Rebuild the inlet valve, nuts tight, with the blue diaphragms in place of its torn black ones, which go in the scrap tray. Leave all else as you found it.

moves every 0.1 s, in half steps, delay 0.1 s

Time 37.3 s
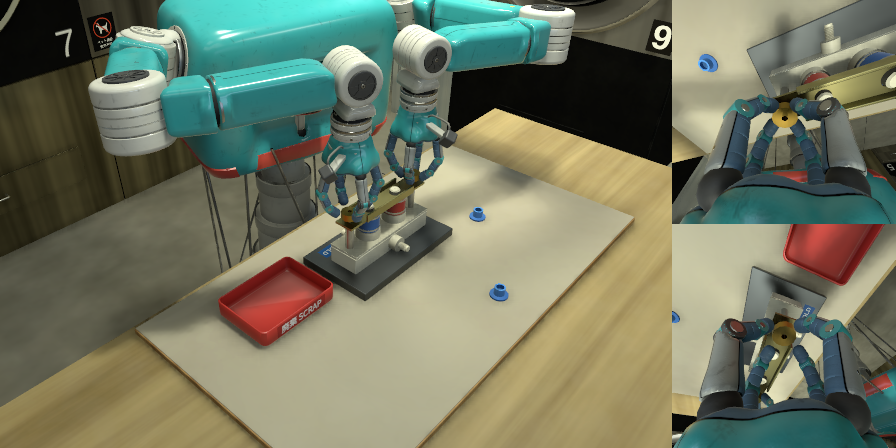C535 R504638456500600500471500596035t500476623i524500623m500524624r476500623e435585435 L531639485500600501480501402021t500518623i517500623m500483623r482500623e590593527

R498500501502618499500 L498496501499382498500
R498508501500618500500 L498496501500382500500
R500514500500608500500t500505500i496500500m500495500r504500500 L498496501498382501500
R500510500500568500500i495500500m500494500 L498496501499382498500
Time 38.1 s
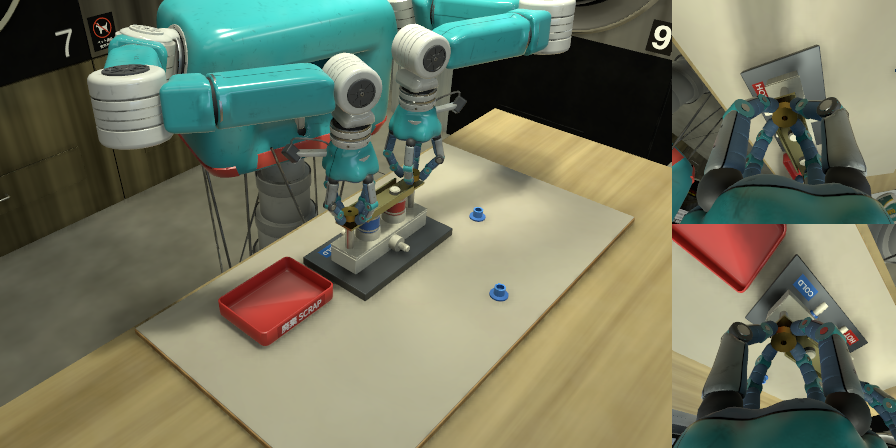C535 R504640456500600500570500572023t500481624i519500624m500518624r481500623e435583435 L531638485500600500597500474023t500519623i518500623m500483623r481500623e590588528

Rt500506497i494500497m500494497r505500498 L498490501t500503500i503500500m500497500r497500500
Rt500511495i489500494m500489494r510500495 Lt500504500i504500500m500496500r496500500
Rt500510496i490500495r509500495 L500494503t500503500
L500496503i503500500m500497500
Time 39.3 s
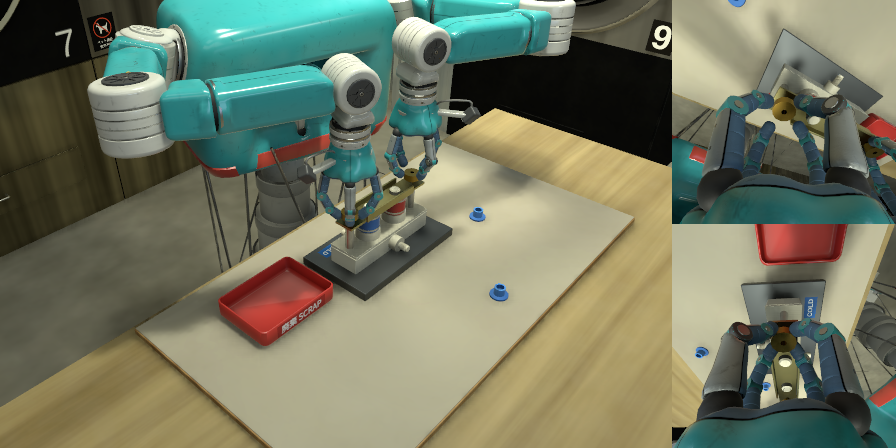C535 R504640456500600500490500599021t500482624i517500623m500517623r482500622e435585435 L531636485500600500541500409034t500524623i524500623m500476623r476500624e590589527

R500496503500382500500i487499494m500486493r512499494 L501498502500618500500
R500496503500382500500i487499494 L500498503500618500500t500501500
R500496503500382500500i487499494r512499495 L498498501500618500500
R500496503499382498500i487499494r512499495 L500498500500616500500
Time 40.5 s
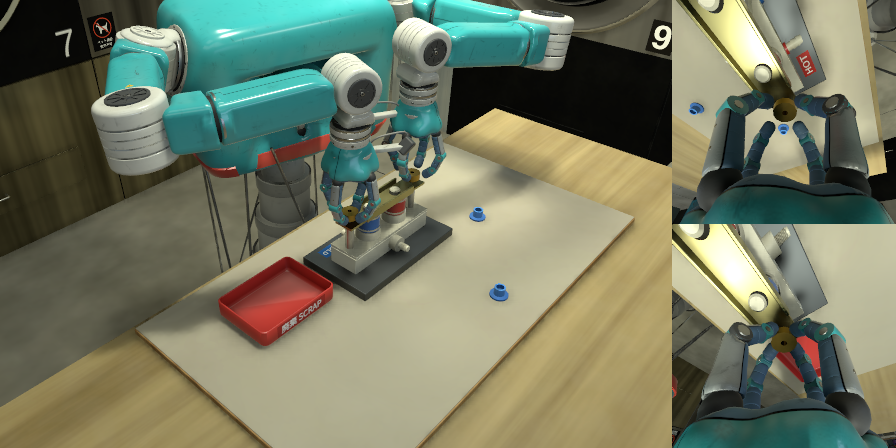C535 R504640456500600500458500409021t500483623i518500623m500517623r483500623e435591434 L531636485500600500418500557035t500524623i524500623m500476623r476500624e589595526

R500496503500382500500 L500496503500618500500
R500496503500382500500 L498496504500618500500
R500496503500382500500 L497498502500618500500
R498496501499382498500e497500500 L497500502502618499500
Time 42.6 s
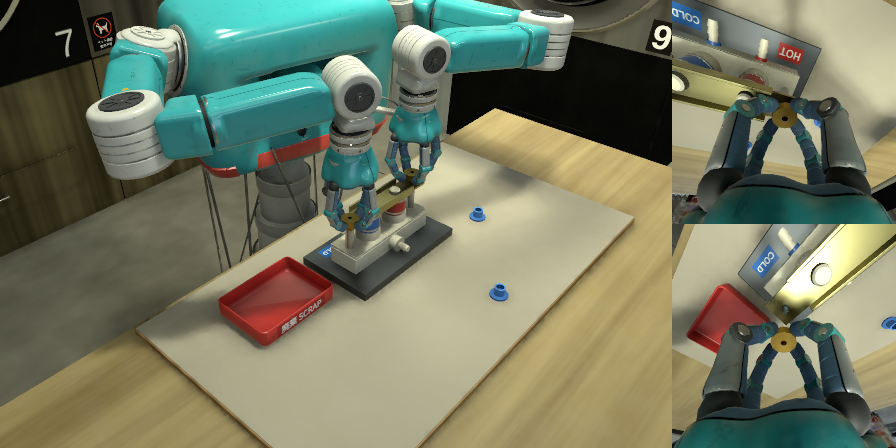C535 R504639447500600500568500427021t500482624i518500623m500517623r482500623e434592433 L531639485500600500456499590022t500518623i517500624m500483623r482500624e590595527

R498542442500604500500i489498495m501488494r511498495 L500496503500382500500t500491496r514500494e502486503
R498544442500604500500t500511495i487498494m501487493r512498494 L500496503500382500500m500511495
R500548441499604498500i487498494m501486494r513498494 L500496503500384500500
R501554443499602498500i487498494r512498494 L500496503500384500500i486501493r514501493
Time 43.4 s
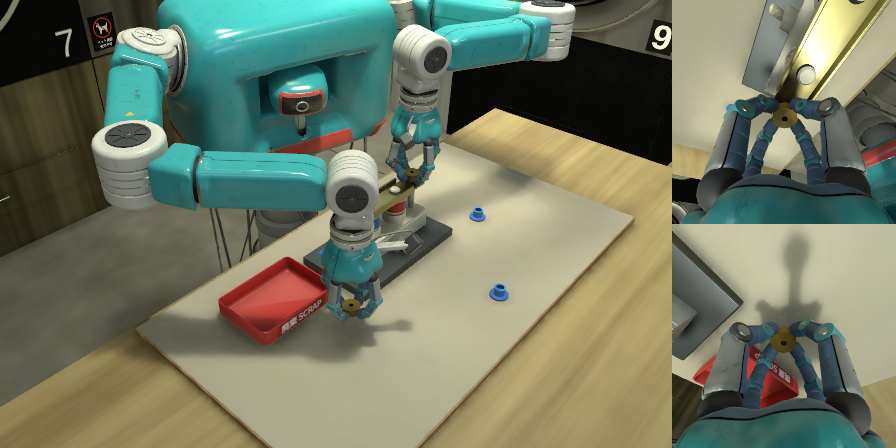C535 R504662423499600500436500423021t500482624i517500623m500517623r483500622e433604433 L531639485500600501418500442022t500518623i517500623m500483623r482500624e590591527

R500514503500500500500t500502499i498500499m500498499r502500499 L498496501497382500500i485501493m500513494
Rt500499500i501500500m500501500r499500500 L498496501498382501500
Rt500498500i502500500m500502500r498500500 L498496501500384500500
Rt500497500i503500500m500503500r497500500 L498496501500384500500
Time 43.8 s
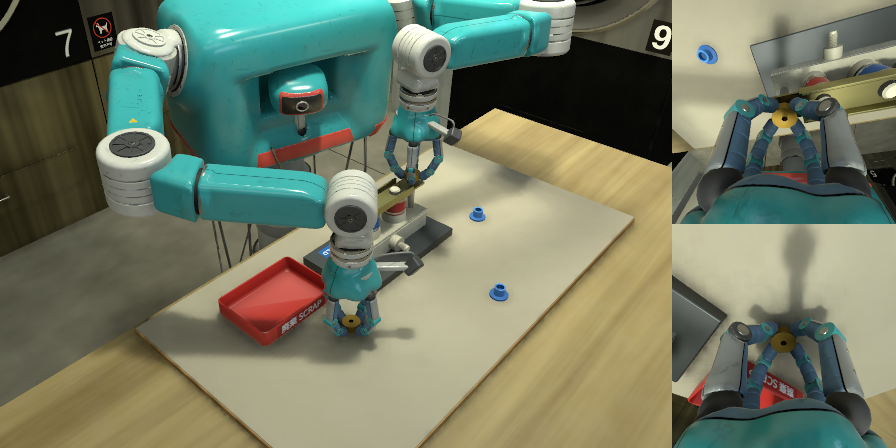C535 R504667422500600500432500427023t500481624i519500623m500518623r481500623e433606433 L531639485500600500491500400022t500518623i517500623m500483623r482500624e590589528

Rt500496500i504500500m500504500r496500500 L498496501500382500500
Rt500495500i505500500m500505500r496500500 L498496501500382500500
L498496501500382500500
L497496502500390500500
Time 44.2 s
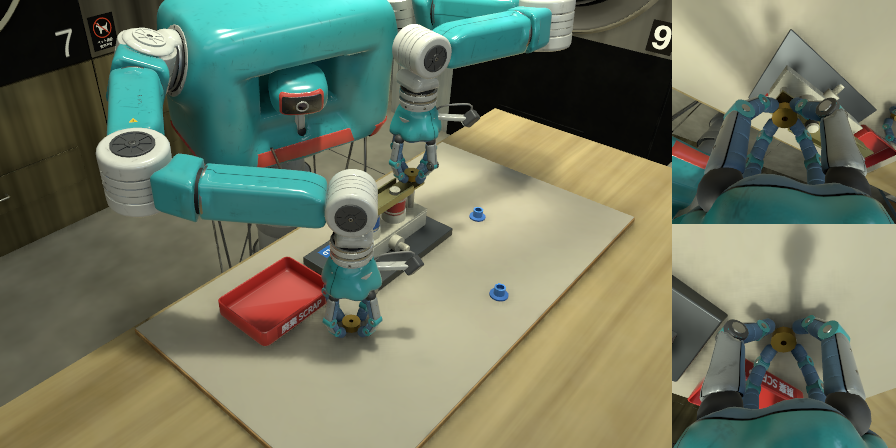C535 R504667422500600500432500426032t500477624i522500623m500522623r477500623e433606433 L531638485499600500570500429021t500518623i517500623m500483623r482500624e590587528

L498492501500430500500
L498490501
hold
L500496503
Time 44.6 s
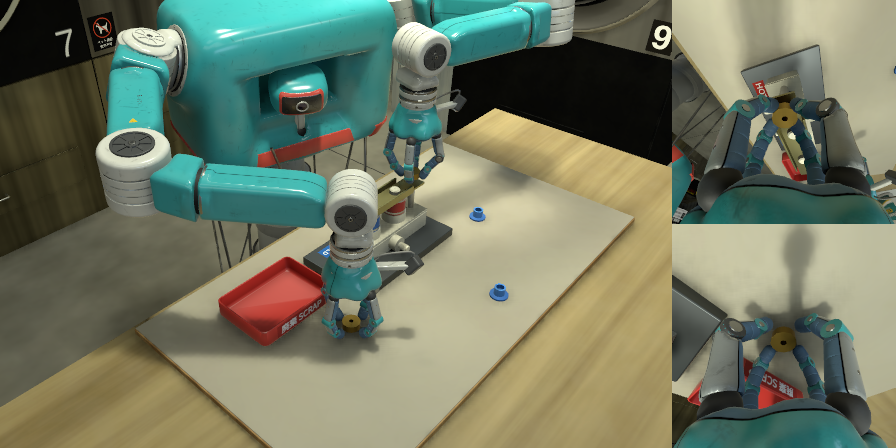C535 R504667422500600500432500426036t500475624i525500623m500524623r476500623e433606433 L531638485499600500596501474021t500518623i517500623m500483623r482500624e590585528

hold
hold
R498470501 L498486501
R500440503t500497500i504500500m500504500r496500501 L503478500
R501418512499504498500t500489500i512500500m500512500r487500501 L522484499499506498500
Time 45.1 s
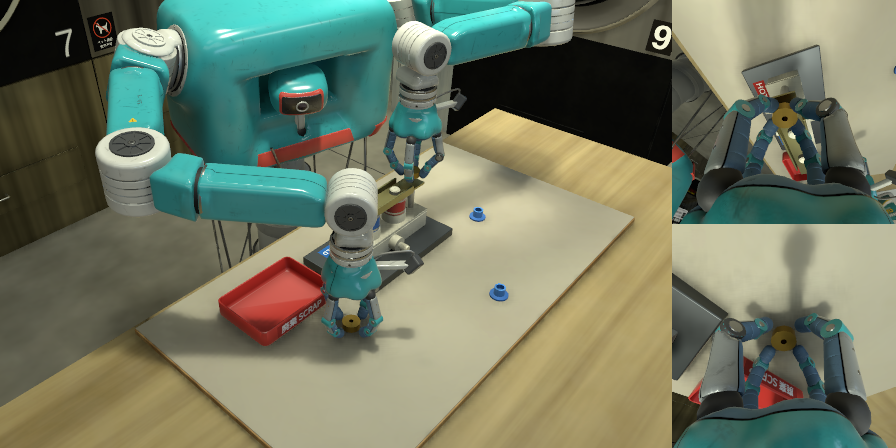C535 R504665422500600500432500426036t500475624i525500623m500524623r476500623e433605433 L531637485499600500596501473021t500518623i517500623m500483623r482500624e590584528

R503414522500508500500t500481500i519500500m500520500r480500501 L545500498500514500500
R509416537500516500500r483500500 L571524494500524500500
R514426554500524500500t500491499 L591544490500530500500
R518442571501532502500 L600556488500532500500e540534546
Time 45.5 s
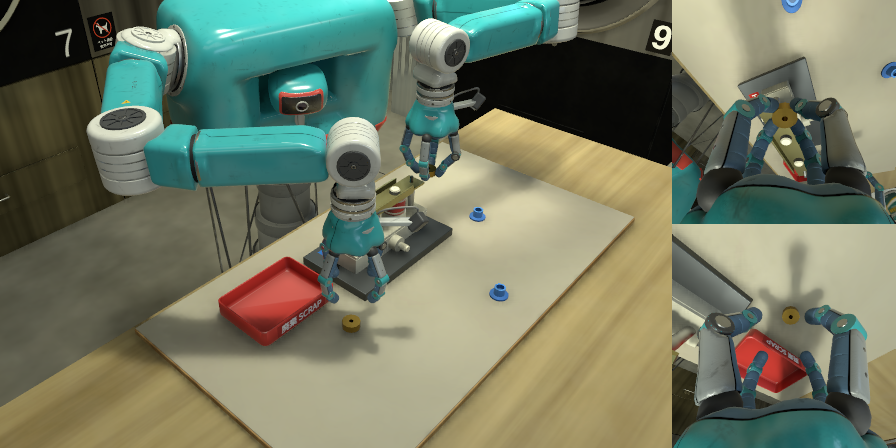C535 R505648426500600499428500431069t500458624i540500623m500541624r460500624e433597433 L540637484500600500593500464021t500518623i517500623m500483623r482500624e594586533

R522454583501538502500 L600560488500534500500e533530543
R522468590500540500500 L596564491500534500500
R523478591500542500500 L592566491499530498500
R524490593501544502500 L574564494499524498500
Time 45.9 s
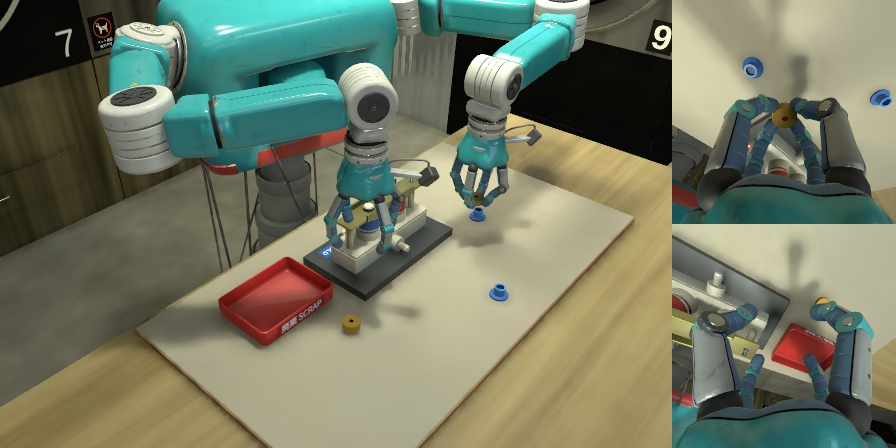C535 R510637442500600499412500452076t500455623i544500623m500545623r455500624e438590435 L561651481499600500582501442021t500518623i517500623m500483623r482500624e601593542

R526492592500544500500 L553552495499518498500
R521496588500542500500 L524540500500510500500t500490495i485501493r515501493
R518500578500538500500 L506528501t500492496i489501495m500510495r512501495
R514502558500528500500 Lt500497499i496500499m500503499r504500499
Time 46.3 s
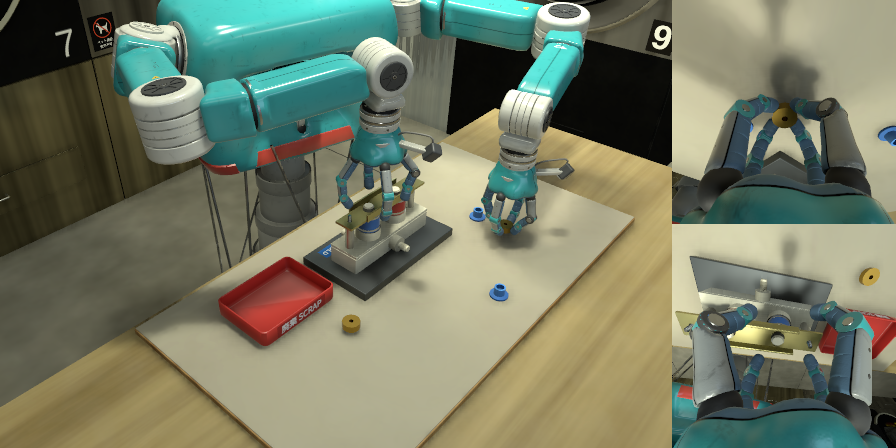C535 R515636462500600499402500482076t500455623i544500623m500545623r455500624e448589438 L573663480500600500573501432021t500518623i517500623m500483623r482500624e603599545

R509502537500516500500 L497502500t500501500i501500500m500499500r499500500
R503500518502508499500 Lt500502500i502500500m500498500r498500500
R501498504 Lt500503500i503500500m500497500r497500500
R499496498500500500500 Lt500504500i504500500m500496500r496500500
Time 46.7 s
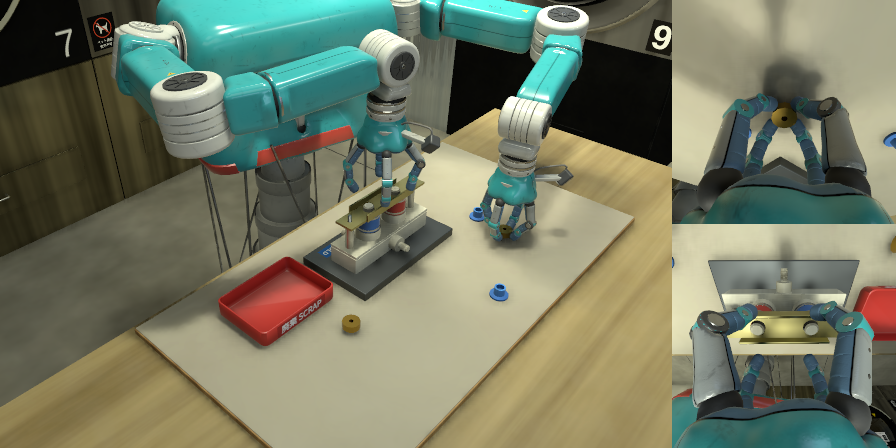C535 R518637471500600500400500496076t500455623i544500623m500545623r455500624e453589441 L573665480500600500573501432025t500520624i519500624m500481623r481500624e603600545

Lt500504500i506500499m500495500r494500499
Li504500499r496500499
hold
R498500501 L500492500
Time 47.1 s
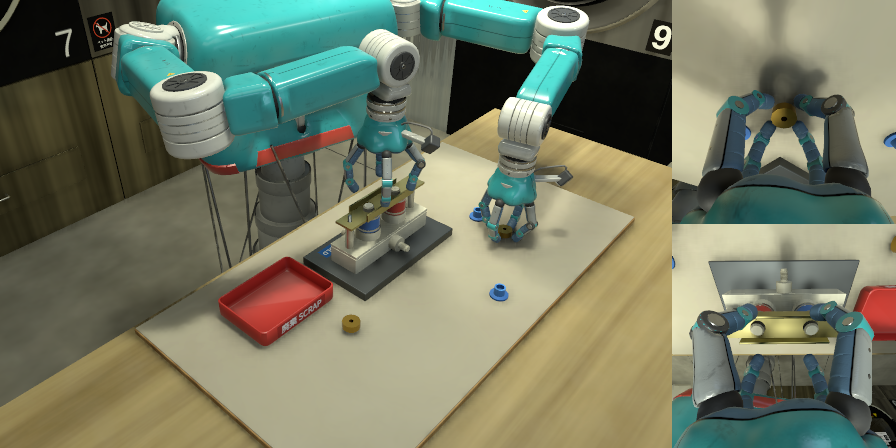C535 R518637470500600500400500496076t500455623i544500623m500545623r455500624e453589440 L573665480500600500573501432034t500524624i524500623m500477623r476500623e603600545

R498510501500498500500 L498474501m500499500
R496520501500496500500t500504500i496500500m500496500r504500500 L499456498500502500500t500496500i496500500m500504500r504500500
R496522501t500505500i495500500m500495500r505500500 L493450476500514500500t500496499i496500499m500504499r504500499
R497518500t500505500i495500500m500495500r505500500 L487456448500530500500t500492497i490500496m500511496r511500496
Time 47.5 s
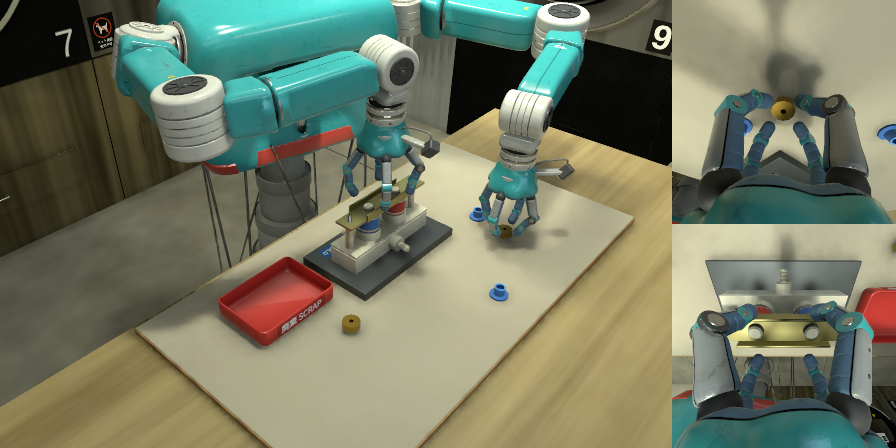C535 R517639470500600500400500495075t500456623i544500623m500544623r456500623e452590440 L573661479499600500573501431034t500524623i524500623m500476623r476500623e603598545

R499510498500498500500t500505500i495500500m500495500r505500500 L476462411500550500500t500498499i498500499m500502499r502500499
R498502501t500505500i495500500m500495500r505500500 L472464388499564498500t500495498i494500498m500507498r507500498
Rt500505500i495500500m500495500r505500500 L470468384499568498500t500502501i502500502m500497502r497500502
Rt500499500i495500500m500494500r506500500 L473474392500564500500t500498499i497500499m500503499r503500499
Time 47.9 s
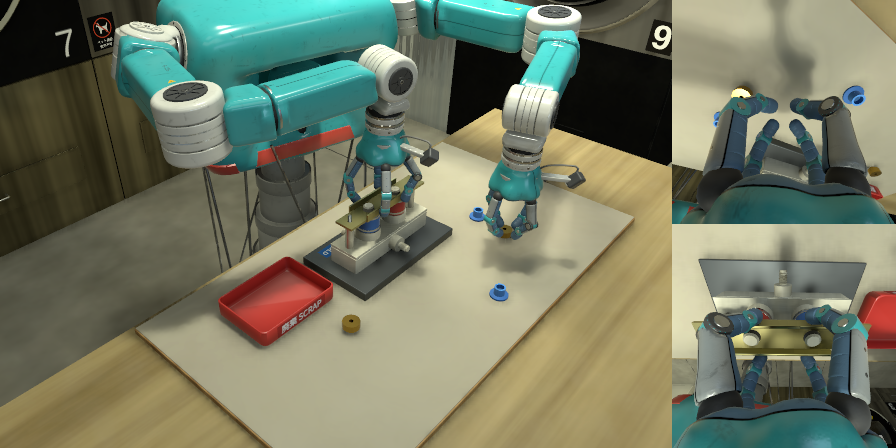C535 R517642470500600500400500494063t500462623i538500623m500538624r462500624e452592440 L569653462500600500546501411021t500518622i518500621m500483621r482500621e593595531

Rt500499500i499500500m500500499r506500500 L478480410500554500500t500503502i503500502m500496502r497500502
Rt500505499i494500498m500494498r506500498 L481486432497540500500
Rt500512497i486500496m500486496r512500496 L489490461497524500500
Rt500517496i479500494m500479494r519500494 L497494485
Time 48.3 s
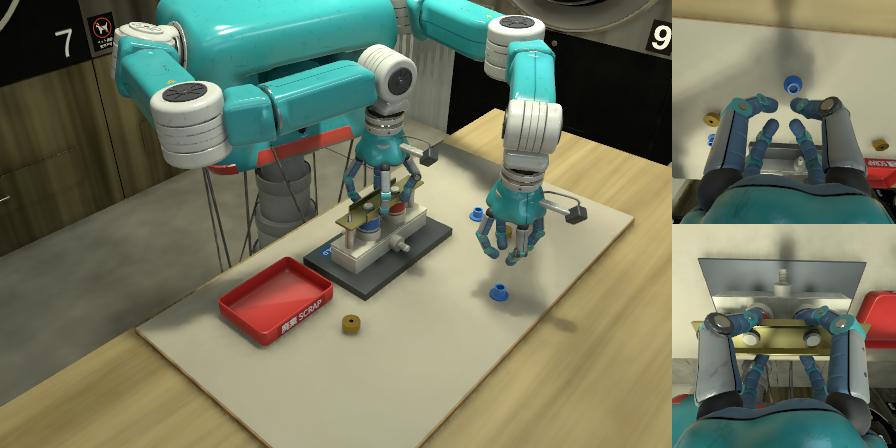C535 R517642470500600500400500494061t500462623i536500623m500537623r465500624e452592440 L563649442499600501508501400024t500519623i519500622m500482622r481500623e573594514

Ri479500494m500479494r519500494 Lr499500500
Rr519500494
hold
L500498503500502500500
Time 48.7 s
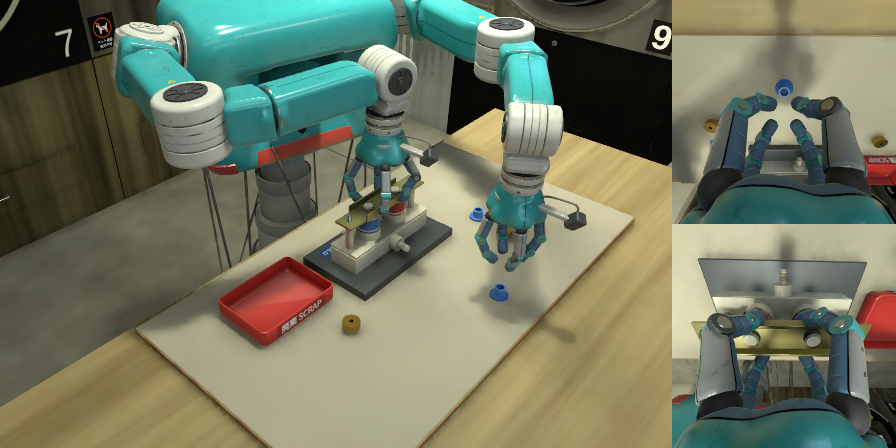C535 R517642470500600500400500494057t500465623i534500623m500535623r466500623e452592440 L563649440500600500504500400026t500520623i520500623m500480623r480500623e570594513

hold
hold
R498492501 L500498500
R498474501t500512496i483499495m501483495r516499495 L500512500
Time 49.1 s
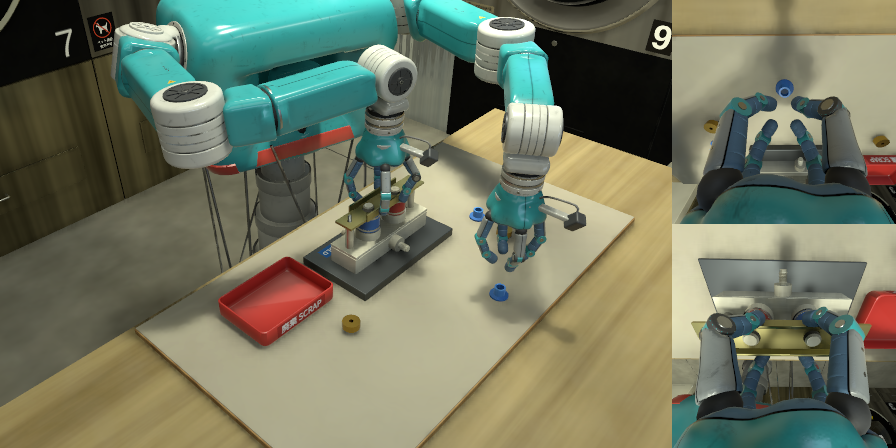C535 R517642470500600500400500494057t500465623i534500623m500535623r466500623e452592440 L563649440500600500503500400026t500520623i520500623m500480623r480500623e570594513

R499456498t500511497i485499496m501485496r514499496 L498530501
R498462480t500510498i487499497m501487497r512499497 L498552501
R498482452t500509498i488499497m501488497r511499497 L498564501t500495500i496500500m500504500r504500500
R498504421t500508498i488499497m501489497r511499497 L497554500m500505500r505500500
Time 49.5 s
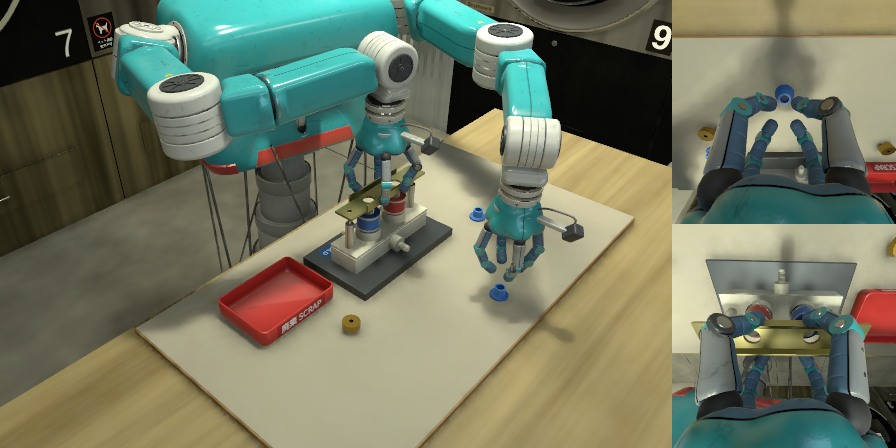C535 R517636468500600500400500494057t500464623i535500623m500535623r466500623e451589440 L563655440499600500503500400026t500520623i520500623m500480623r480500623e569598513

R497520399i489499497m501489498r510499497 L500532500499498498500t500494500i495500500m500505500
R496530390i489499497m501489498r510499497 L498512501t500494500i495500500m500505500r505500500
R495536389499500498500t500508498i489499497m501490498r510499498 Lt500495500i495500500m500505500r505500500
R494542391i489499498m501490498r509499498 Lt500500499i495500500m500501500r505500500
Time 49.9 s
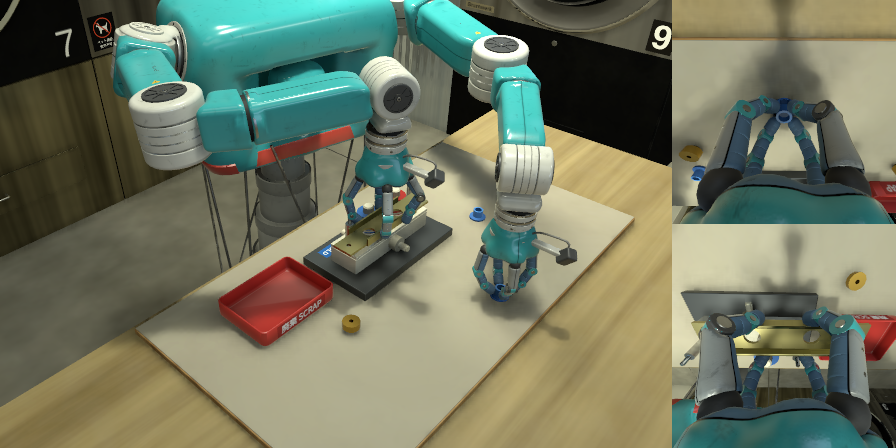C535 R516641448499600500400499494058t500464623i535500623m500535623r466500623e445591437 L563664440500600500504500400015t500514624i515500623m500485623r485500623e568603512

R494546391i490499498m501490498r509499498 Lt500496498i497500498m500504498r503500498
R497550395i490499498m501490498r509499498 Lt500492496i492500495m500509495r508500495
R498556404t500507498i490499497m501490498r509499498 Lt500491496i490500494m500511494r510500494
R497562423499500498500i490499497m501490498r509499498
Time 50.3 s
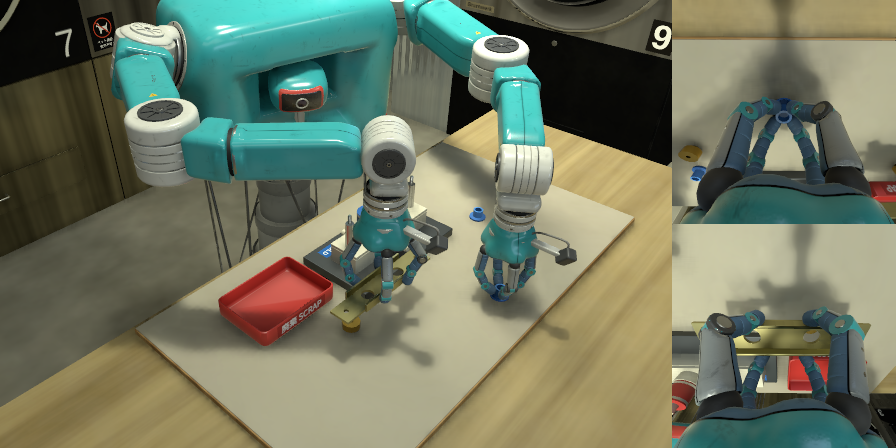C535 R515652424499600500400499494058t500464623i535500623m500535623r466500623e444597436 L563664440500600500504500400013t500513623i513500623m500486623r486500623e568603512

R497560448i490499497m501490498r509499498
R499546474i490499498m501490498r509499498
R501530494500500500500t500506499i492499499m501493499r507499499
R501512502t500502500i497500500m500497500r502500500
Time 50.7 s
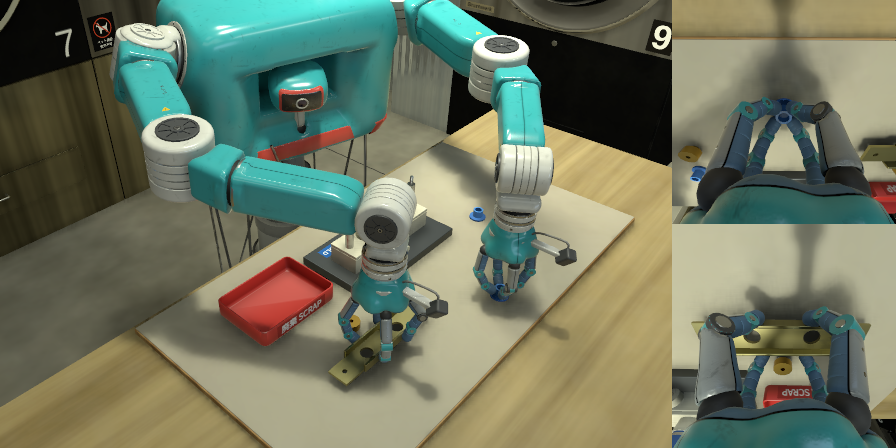C535 R514665411500600500400500494058t500464623i535500623m500535623r466500623e447604438 L563664440500600500504500400013t500512623i513500623m500486623r486500623e568603512

Rt500499500i501500500m500501500r499500500
R500496503499498498500t500498500i502500500m500502500r498500500
R500496503t500497500i503500500m500503500r497500500
Rt500496500i504500500m500504500r496500500
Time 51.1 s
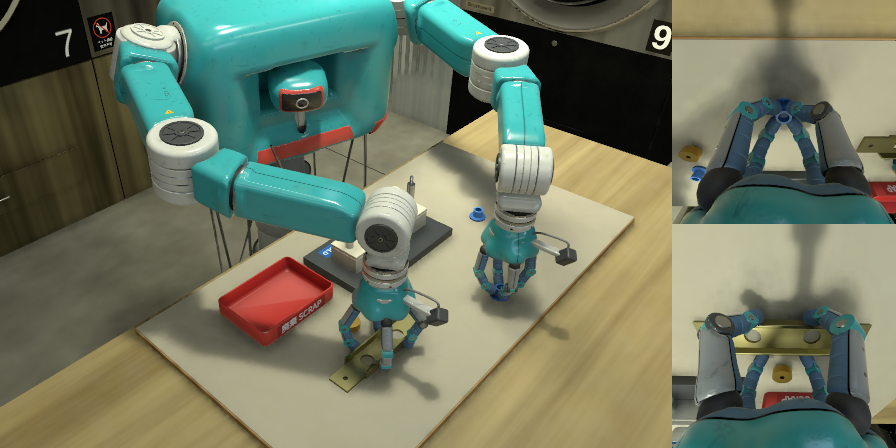C535 R514667412500600500400500493062t500462623i537500623m500537623r464500624e448605438 L563664440500600500504500400013t500512623i513500623m500486623r486500623e568603512

Rt500495500i505500500m500505500r494500500
Rt500498500m500503500r496500500
R498494501 Lt500491495i490500494m500512494r511500494
R498476501 L498490501t500490495i488500494m500513494r512500494
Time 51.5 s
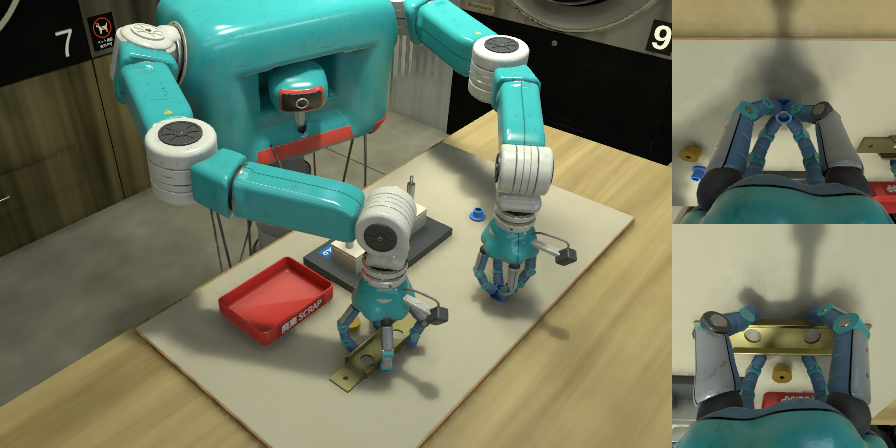C535 R514667412500600500400500493070t500458623i541500623m500542623r459500624e447605438 L563664440500600500504500400013t500512623i513500623m500486623r486500623e568603512

R498456504t500504500i496500500m500496500r504500500 L495482503m500513493r513500494
R486448512t500512500i488500500m500488500r512500500 L471470518m500514493
R471450521t500512500i488500500m500488500r512500500 L444468535
R450444533500502500500t500512500i487500500m500487500r513500500 L431486541
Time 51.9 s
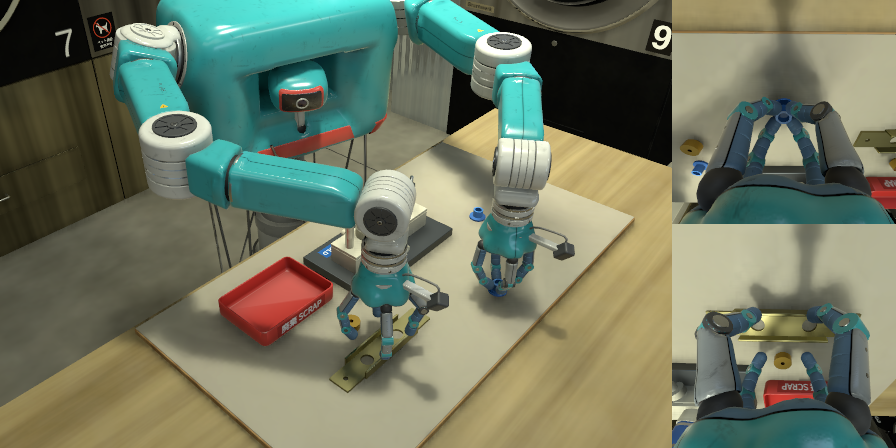C535 R513660412500600500400500493062t500462623i538500624m500538624r462500624e445601437 L561661441500600500504500400012t500512623i513500622m500486623r487500623e571601513

R435438546i493500500m500493500r507500500 L434510539
R425438550500504500500t500505499i493500498m500493498r508500498 L459524524
R424440551t500503500i496500500m500496500r504500500 L485524510t500492496i491500495m500510495r510500495
R427444552501502502500t500502499i497500499m500497499r503500499 L498514501t500497499i497500499m500504499r503500499
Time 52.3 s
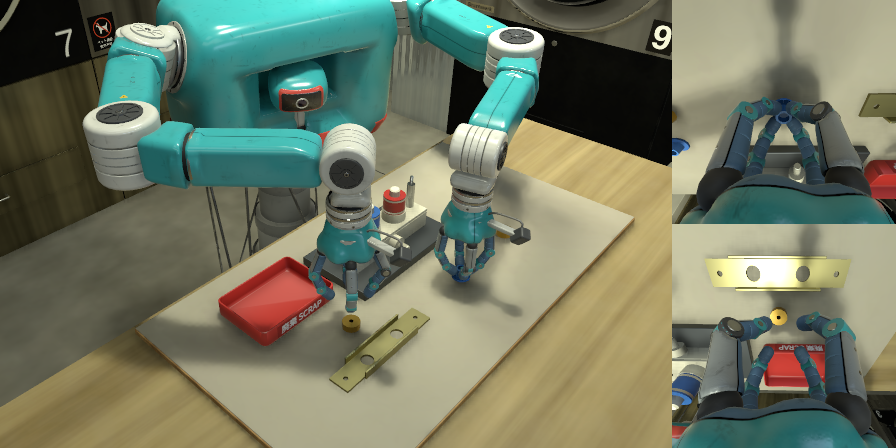C535 R501648421501600499400501495038t500474623i526500623m500526623r474500623e429595433 L548662449500600500504500400012t500512623i513500623m500486623r487500623e575601516

R431450549t500505499i493500498m500493498r507500498 Lt500501500i501500500m500499500r499500500
R448462537501502502500t500501500i499500500m500499500r501500500 Lt500502500i502500500m500498500r498500500
R467476523t500503500i495500499m500495499r505500499 Lt500503500i503500500m500497500r497500500
R486488512t500500501i501500501m500501501r499500501 Lt500504500i504500500m500496500r496500500
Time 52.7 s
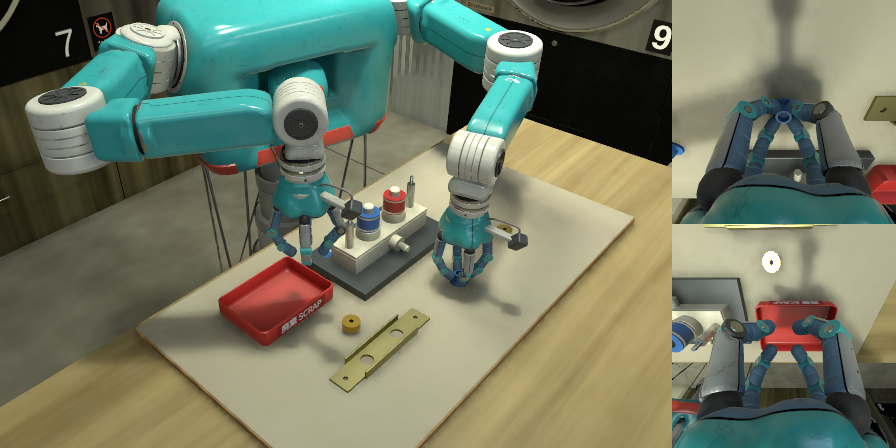C535 R487638431500600499400500496029t500478622i521500622m500521622r480500622e415589432 L548664449500600500504500400016t500514624i515500623m500485624r485500623e575602516

Rt500502499i497500499m500497499r503500499 Lt500506500i505500500m500495500r495500500
Rt500500501i501500501m500502501r498500501 Lm500497500
Lr498500500
Rt500499501i502500501 L500494503
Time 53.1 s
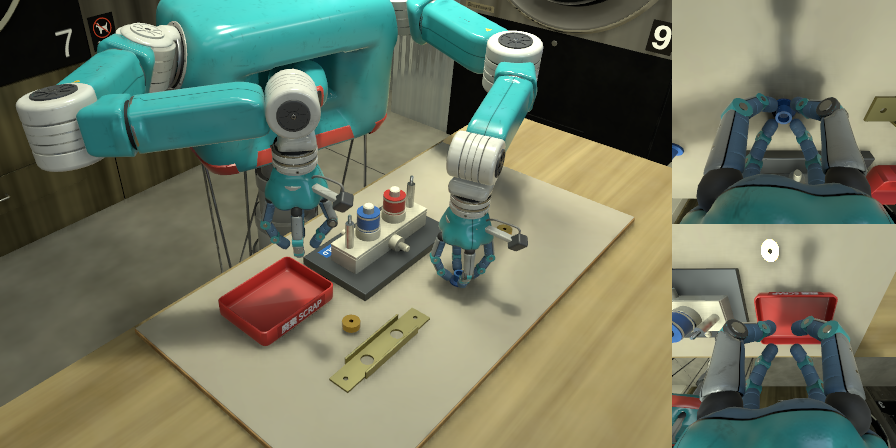C535 R485637432500600500400500496027t500479622i520500622m500520622r481500622e414589432 L548664449500600500504500400026t500520624i519500623m500480623r481500623e575602516

L500478503
L501460504
L506456523
L515462548
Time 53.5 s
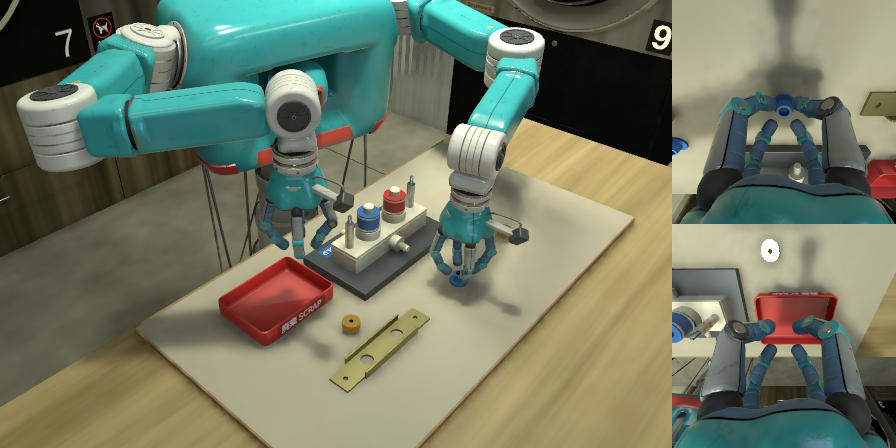C535 R486637432500600500400500496030t500478624i522500623m500522623r479500623e414589432 L548660449500600500504500400027t500521624i520500623m500480623r480500623e576600516

R500496503 L525468578
L534470601
L538474613
L538478615
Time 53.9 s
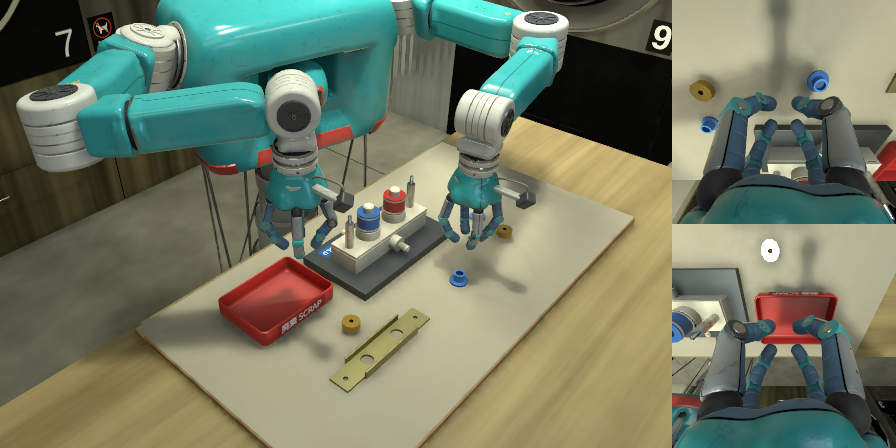C535 R486637432500600500400500496030t500478624i522500623m500522623r479500623e414589432 L554653464500600499504499400027t500521624i520500623m500480623r480500623e590595527

L535482615
L533484606
L526488582
L515490553
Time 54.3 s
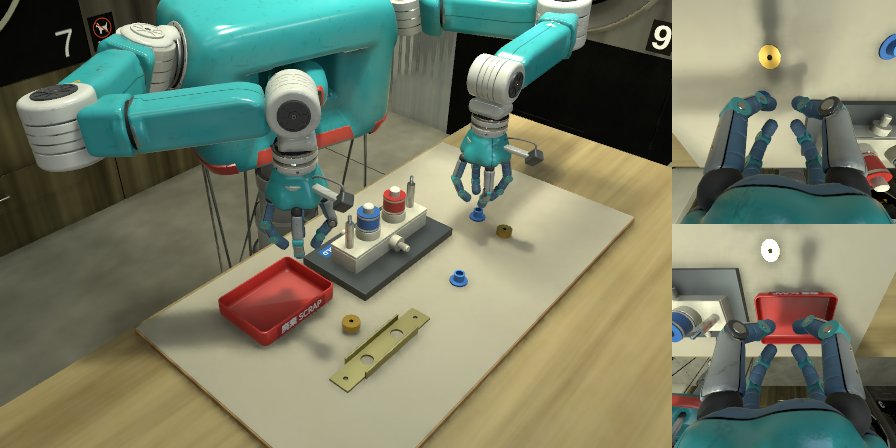C535 R486636432500600500400500496030t500478624i522500623m500522623r479500623e414589432 L562650488500600499504499400027t500521624i520500623m500480623r480500623e604592547

L506494525
L501496509
hold
hold
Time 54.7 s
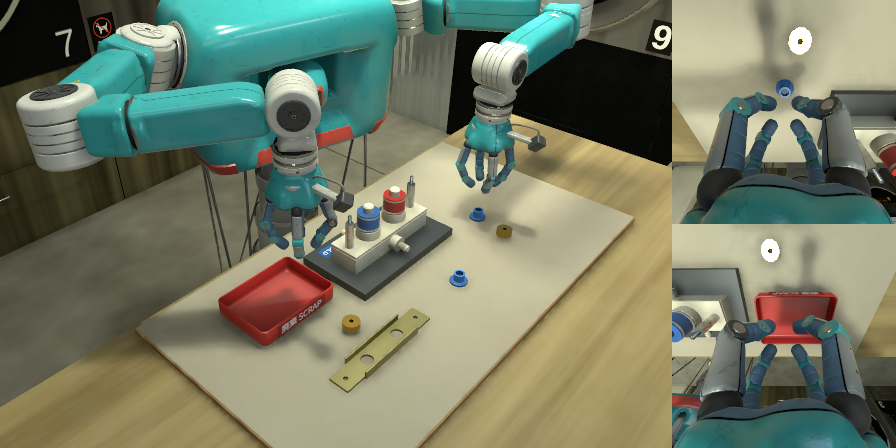C535 R485637432500600500400500496030t500478624i522500623m500522623r479500623e414589432 L564649495500600500504500400027t500521624i520500623m500480623r480500623e607591554

L498498501
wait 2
L498506501
L499518498
L499534498
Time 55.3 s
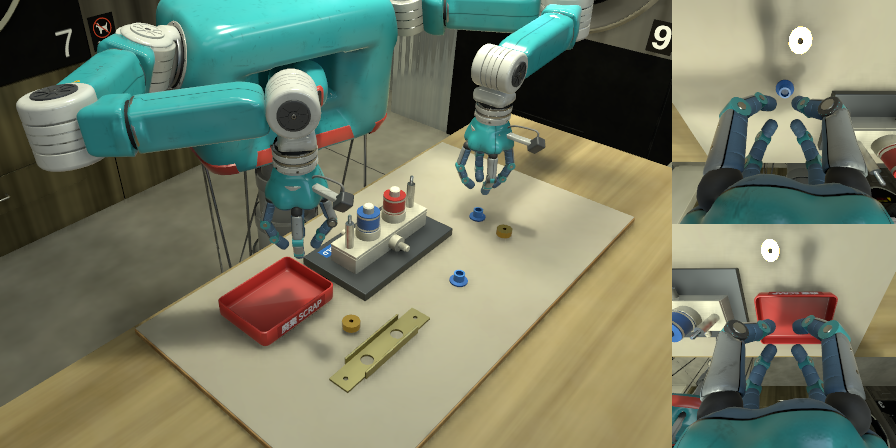C535 R485636432500600500400500496030t500478624i522500623m500522623r479500623e414589432 L564650495500600500504500400027t500521624i520500623m500480623r480500623e607591553

L499544498
L498550501
L498548501t500495500i496500500m500505500r504500500
L498534501t500494500m500506500r505500500
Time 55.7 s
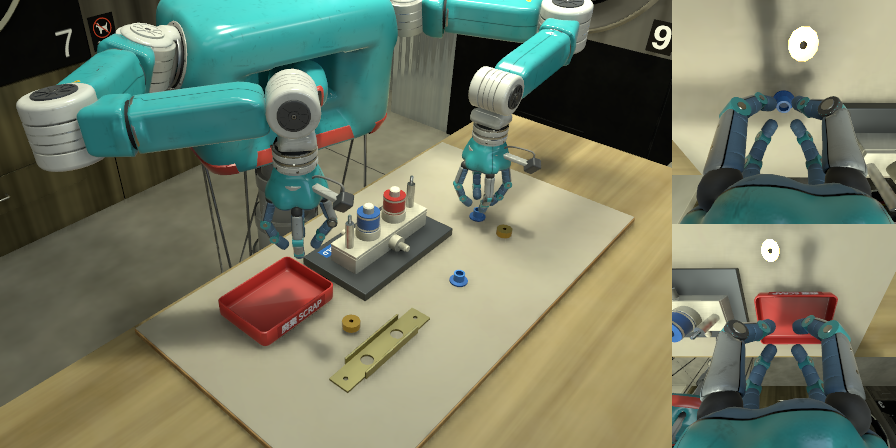C535 R486636432500600500400500496030t500478624i522500623m500522623r479500623e414589432 L564660494500600500504500400027t500520624i520500623m500480623r480500623e607597553

L500518500t500494500i496500500m500506500r505500500
Lt500494499i495500500m500506499r506500499
L498498501500500500500t500494499i495500500m500506499r506500499
Lt500499499i495500500m500501499r503500500
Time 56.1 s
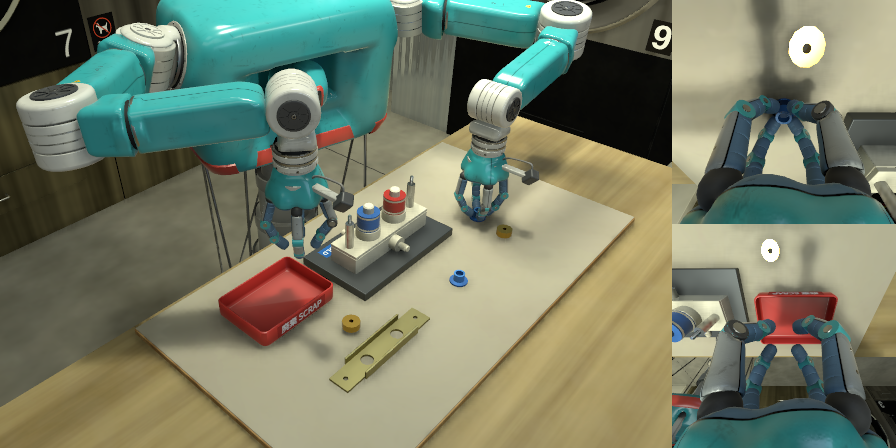C535 R485636432500600500400500496030t500478624i522500623m500522623r479500623e414589432 L564664494500600500504500400015t500514624i515500623m500486624r486500623e607600552

Lt500498499i498500499m500504498r502500499
Lt500494497i493500496m500509495r507500496
Lt500491496i490500494m500513494r511500494
Lt500491495i489500494m500513493r512500493
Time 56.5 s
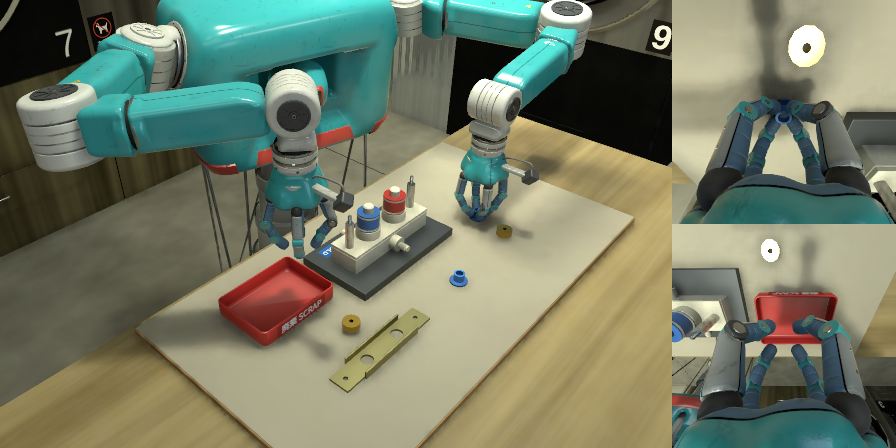C535 R485636432500600500400500496030t500478624i522500623m500522623r479500623e414589432 L564664494500600500504500400013t500513623i514500623m500486623r487500623e607600552

L500490503t500490495i488500494m500514493r513500493
L496482498
L484476474
L467472447
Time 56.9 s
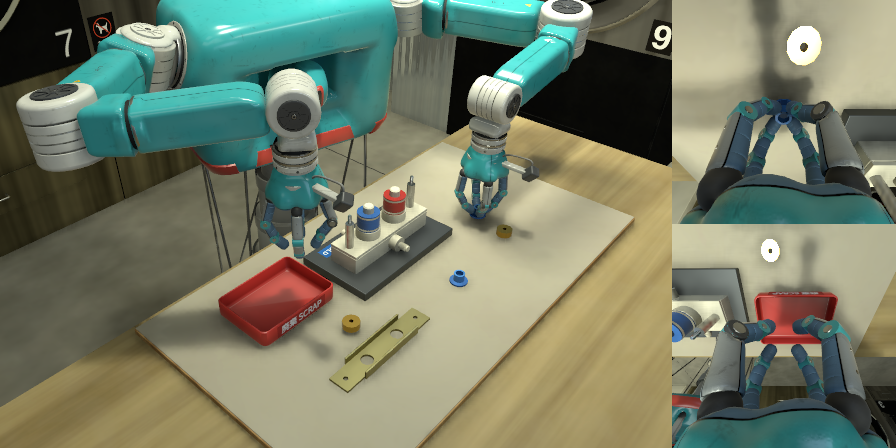C535 R486636432500600500400500496030t500478624i522500623m500522623r479500623e414589432 L564662493500600500504500400012t500512623i513500623m500487623r487500623e607599552

L448476417
L435482394
L429488386
L428492384
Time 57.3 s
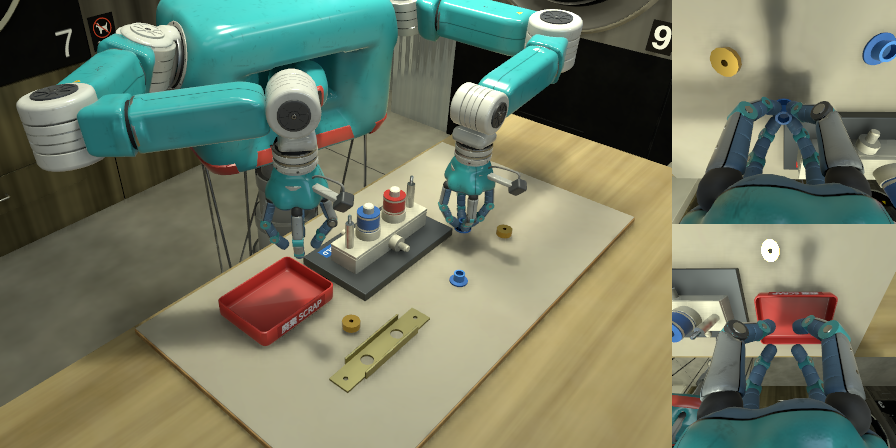C535 R486636432500600500400500496030t500478624i522500623m500522623r479500623e414589432 L552658474500600500504500400012t500512623i513500623m500487623r487500623e597599535

L428498384
L430504388
L441512407
L457518432
